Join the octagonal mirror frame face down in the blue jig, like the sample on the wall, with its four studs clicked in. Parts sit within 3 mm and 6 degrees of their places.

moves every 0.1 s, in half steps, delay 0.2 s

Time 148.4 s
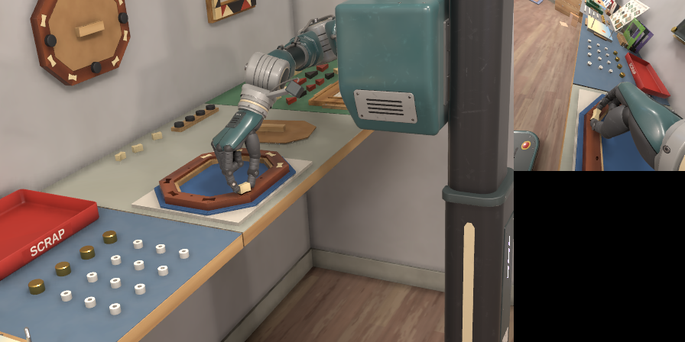C522 R478634561503599486421494439010t515530624i515564625m507545563r490543555l478541551e528591659

R502502499
R502504499
R501506497
R501508497
hold
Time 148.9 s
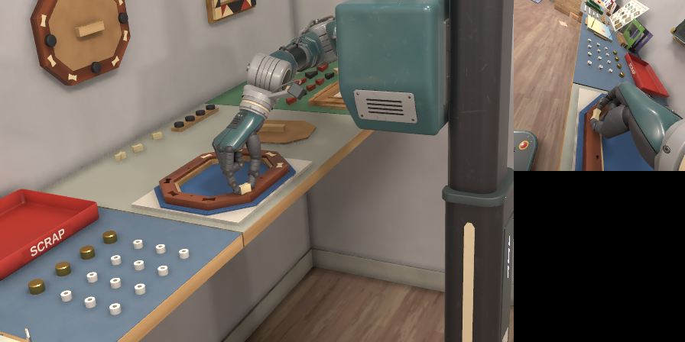C522 R478635562502599486421493439010t515530624i515564625m507545563r490543555l478541551e529592659

hold
R499500498
R499494498
R501494497503500501500
R501496495
hold
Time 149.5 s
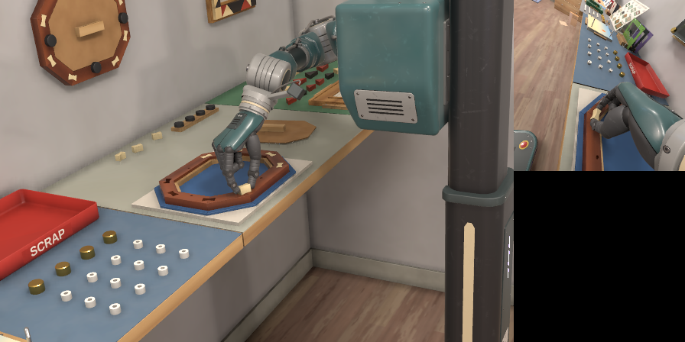C522 R478635562502599487421493439010t515530624i515564625m507545563r490543555l478541551e528591659

hold
hold
R501502497
hold
R501502495t499507499i501491498
R500502496
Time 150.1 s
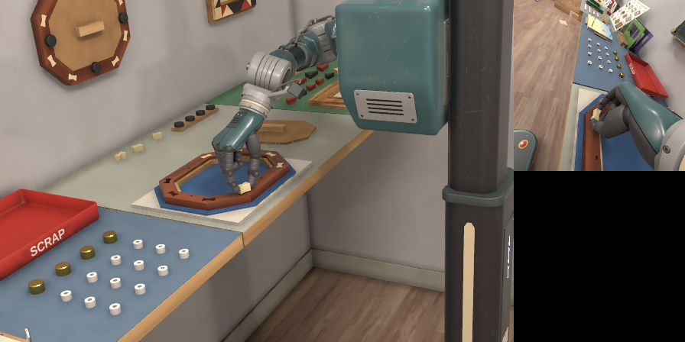C522 R478635561502599488421494439010t515530624i515564625m507545563r490543555l478541551e528592659

R501506497
R501508497t500509498i501492498
hold
R501508497
hold
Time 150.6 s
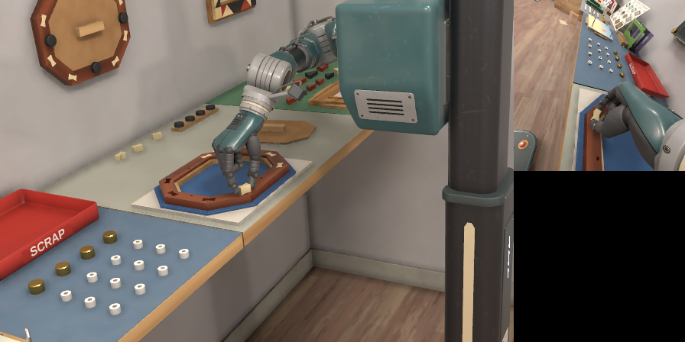C522 R478635561501599488421493439010t514529624i515564625m507545563r490543555l478541551e528592658

hold
R501500497
R501496497
R500494500494502497500
R500496500490502494500
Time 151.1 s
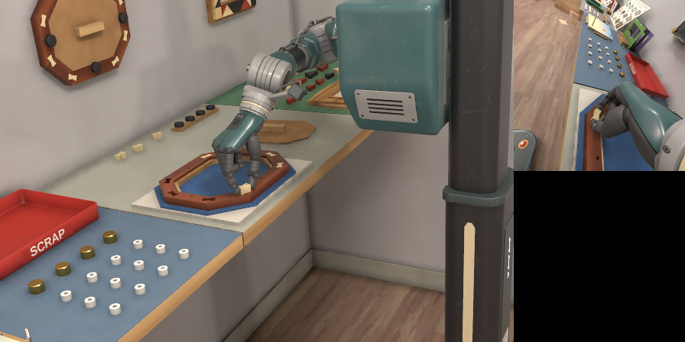C522 R478635561502599488421494439010t514529624i515564625m507545563r490543555l478541551e528592658

R500498500494502497500t502509498
hold
hold
hold
hold
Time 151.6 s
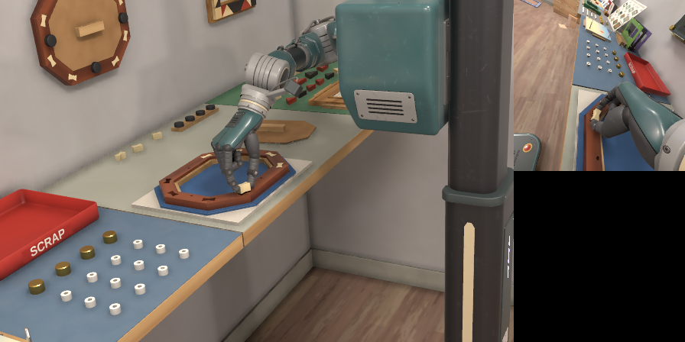C522 R478634561504598483420493440010t514529625i515564625m507545563r490543555l478541551e529592659

hold
R502502496
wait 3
R502500496503500501500
R503502498504498502500
hold
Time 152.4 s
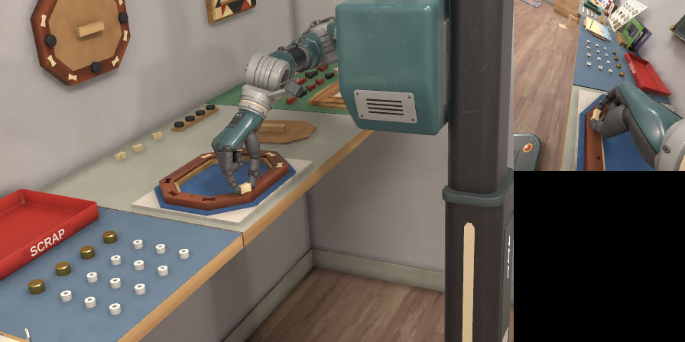C522 R478635561504599483420493440010t515529625i515564625m507545563r490543555l478541551e529592659

R502504499
R501506497e500496500
R501508497
R501508497
hold
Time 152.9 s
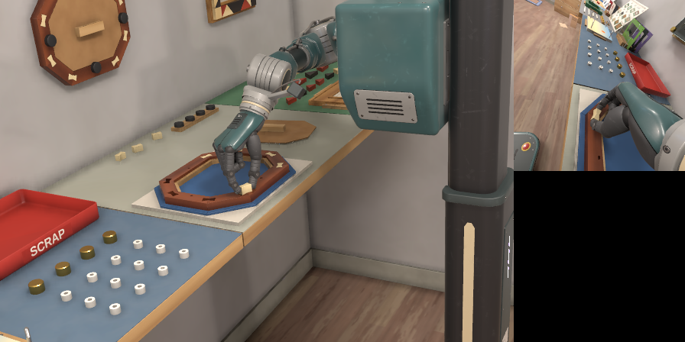C522 R478635561503599485421493439010t515530624i515564625m507545563r490543555l478541551e529592659

hold
R501502497
R501496497
R501496497503502501500
R501496497504502502500
hold
